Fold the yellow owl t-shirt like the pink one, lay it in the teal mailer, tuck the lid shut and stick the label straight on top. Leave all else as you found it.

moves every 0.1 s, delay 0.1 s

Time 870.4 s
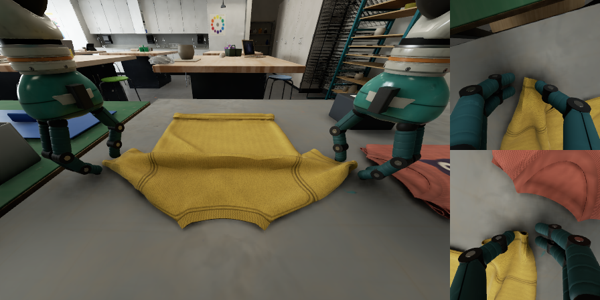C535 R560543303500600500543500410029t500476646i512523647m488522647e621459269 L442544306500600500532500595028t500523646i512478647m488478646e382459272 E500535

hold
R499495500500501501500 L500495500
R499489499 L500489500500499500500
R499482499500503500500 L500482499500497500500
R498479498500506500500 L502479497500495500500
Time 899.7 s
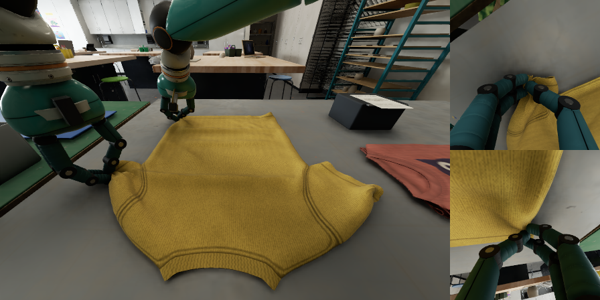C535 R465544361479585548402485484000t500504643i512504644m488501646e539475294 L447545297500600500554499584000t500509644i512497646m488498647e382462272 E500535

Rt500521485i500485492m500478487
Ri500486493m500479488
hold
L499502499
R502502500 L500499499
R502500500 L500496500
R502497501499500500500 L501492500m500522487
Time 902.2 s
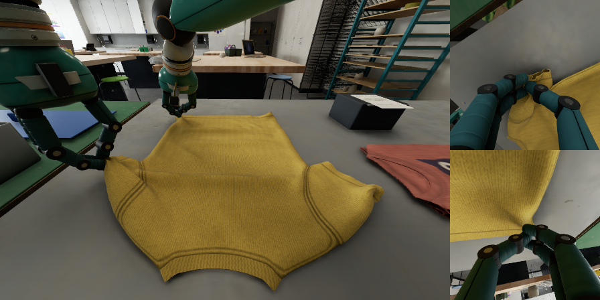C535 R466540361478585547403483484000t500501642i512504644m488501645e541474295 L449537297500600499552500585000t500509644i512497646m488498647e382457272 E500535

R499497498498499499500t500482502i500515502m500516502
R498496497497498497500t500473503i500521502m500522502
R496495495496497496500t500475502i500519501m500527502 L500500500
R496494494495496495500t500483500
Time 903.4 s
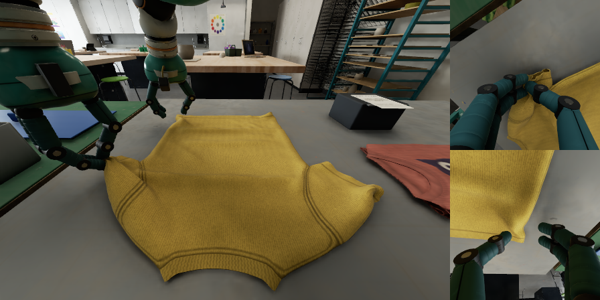C535 R463537353487595528404495473040t500471645i512528647m488528647e529471291 L449537297500600499553500585000t500509644i512497646m488498647e382457272 E500535

R498506494496498496500
R499508496497498497500
R500509498
R501510500
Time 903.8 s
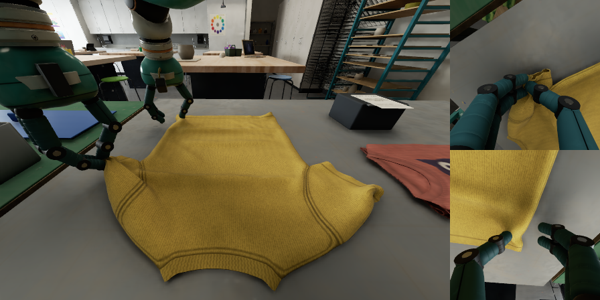C535 R463541350491597521405498470038t500472645i512528647m488527646e522473288 L449537297500600499552500585000t500509644i512497646m488498647e382457272 E500535

R501510501
R500509500
R499507500
R500505500
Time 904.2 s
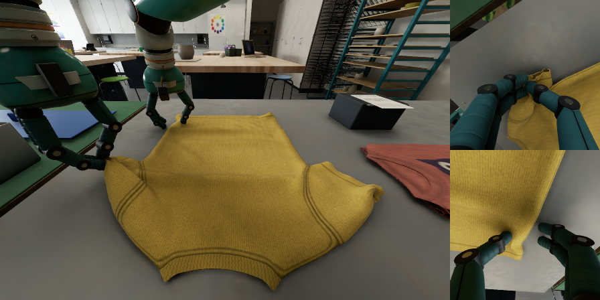C535 R463544350491597521405498470038t500472645i512527647m488527646e521475287 L449537297500600499553500585000t500509644i512497646m488498647e382457272 E500535

hold
hold
hold
R502504501t500504500i500496501m500495500
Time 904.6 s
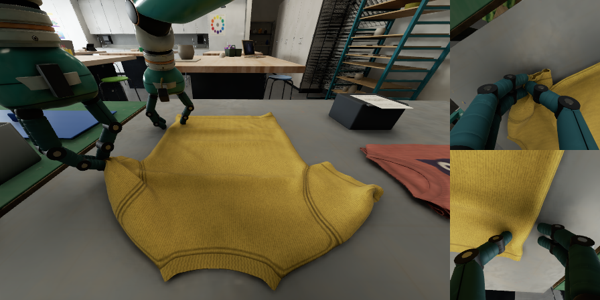C535 R462544350491597521405498470038t500472645i512526646m488527646e520475287 L449537297500600499552500585000t500509644i512497646m488498647e382457272 E500535

R503504501
R504504501t500504500
Rt500504500i500495500m500495500
R505505502t500504500m500495500
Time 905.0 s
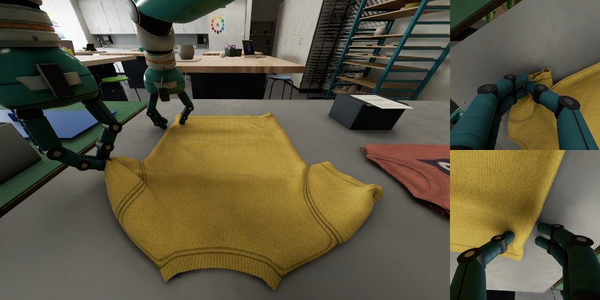C535 R463544351490597521405497470031t500476645i512526647m488522646e521475287 L449537297500600499553500585000t500509644i512497646m488498647e382457272 E500535

R505505502500500499500t500504500
R505504502t500504500m500495500
R505504501t500504500m500495500
R505504501t500504500i500495500
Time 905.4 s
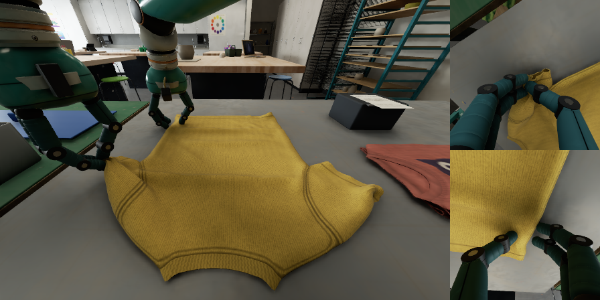C535 R464544351490597521405497470023t500481645i512525646m488517646e522475288 L449537297500600499552500585000t500509644i512497646m488498647e382457272 E500535

R505504501t500504500i500500501m500495500
R505504501t500504500m500495500
R505504501t500504500m500495500
R504505501t500504500i500499500m500495500
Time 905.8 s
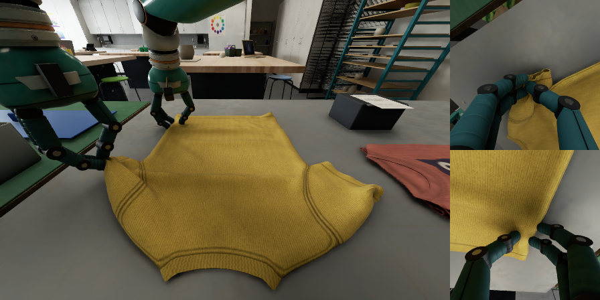C535 R465544351490597521405497470016t500485645i512526647m488512647e524475289 L449537297500600499552500585000t500509644i512497646m488498647e382457272 E500535

R504505501t500504500i500499500m500495500
Rt500504500m500495500
R503504501500500499500t500504500i500499500m500495500
Rt500504500i500499500m500495500
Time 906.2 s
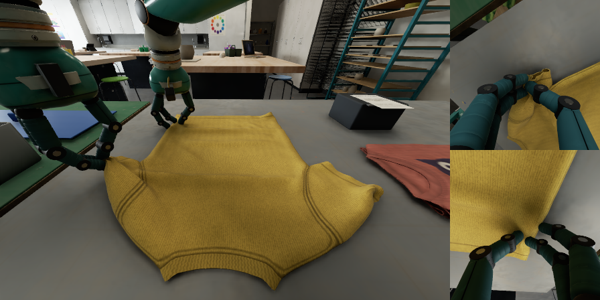C535 R465544351490597521405497470009t500490645i512528647m488505647e525475289 L449537297500600499552500585000t500509644i512497646m488498647e382457272 E500535

Rt500504500i500499500m500495500
Rt500504500i500499500
Rt500505500i500500501
Rt500505500
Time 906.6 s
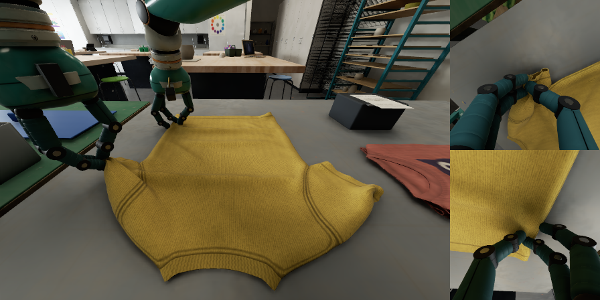C535 R465544351490597521405497470005t500494646i512529646m488502647e525475289 L449537297500600499553500585000t500509644i512497646m488498647e382457272 E500535

Rt500501499i500499500m500497499
Rt500511494i500490498m500489495
Rt500520487i500481495m500481490
Rt500526483i500476493m500477486
hold
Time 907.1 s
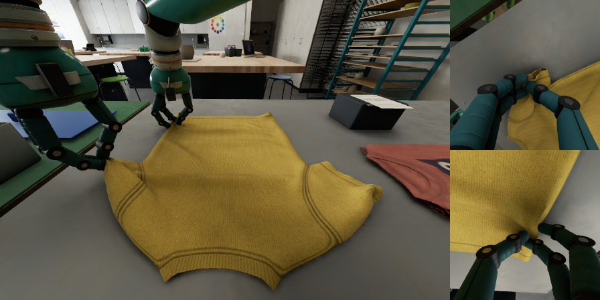C535 R466544351490597520405497470000t500499643i512523645m488501647e525475289 L449537297500600499552500585000t500509644i512497646m488498647e382457272 E500535

Rt500519487i500490497
Rm500480488
Rt500514492i500496499m500484491
R500501500t500508496i500500501m500488495
Rm500488494
R500500500t500511494i500498500m500487493
R499499500t500514492i500496499m500484491
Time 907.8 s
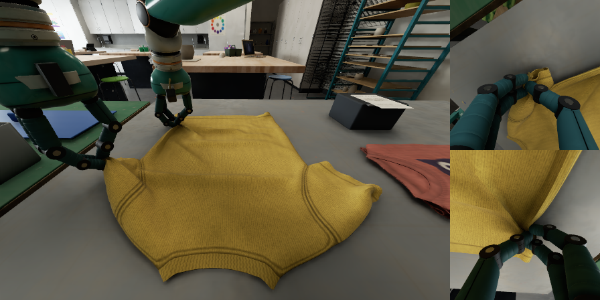C535 R466545351491597521405498470000t500503642i512514643m488500646e525475289 L449536297500600500552500585000t500509644i512497646m488498647e382457272 E500535

Rt500516490i500494498m500483490
Rt500514491i500495498m500484491
Rt500508495i500500501m500489494
Rt500507496i500501500m500490495
hold
hold
Rt500507496
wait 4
R500498500500501501500t500504498i500501501m500492496 L501497500
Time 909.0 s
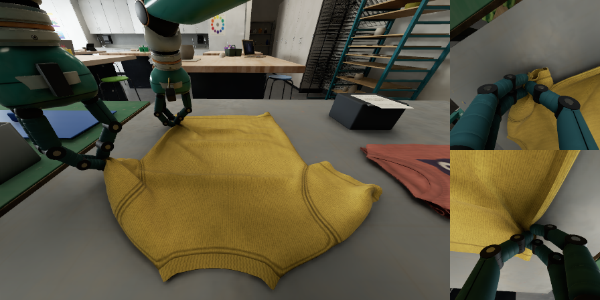C535 R466544351491597521405498470000t500504642i512515644m488500647e525475289 L449537297500600499552500585000t500509644i512497646m488498647e382457272 E500535

R499496500t500490501i500506501m500506499 L502493500501499500500
R499493500501501502500t500476503i500513503m500522501e508492505 L503490500501498500500
R498491499501502503500t500472503i500514503m500526501 L503488499500497500500
R499491500501502503500m500523501 L505486499500497500500
